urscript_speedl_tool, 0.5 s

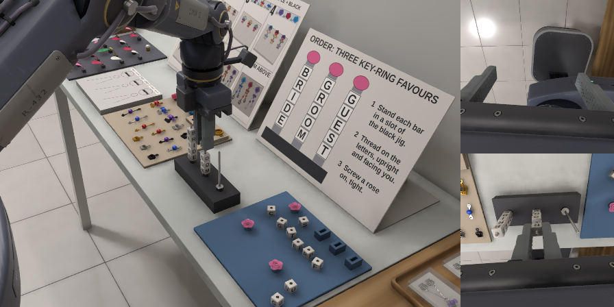R -45 509 798, 0 100 0, 55 0 -84, 13. L -341 385 803, 0 100 0, 42 0 -91, 110. Base. Camera 615, 0 56 83, 100 0 0

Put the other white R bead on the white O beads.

speedl(in_tool([0.001, -0.001, 0.023, 0.00, -0.01, 0.00]), a=5) # right
rq_move(189) # right
speedl(in_tool([0.000, 0.000, 0.000, 0.00, 0.00, 0.00]), a=5) # left
rq_move(0) # left
set_base([0.000, 0.000, 0.000])
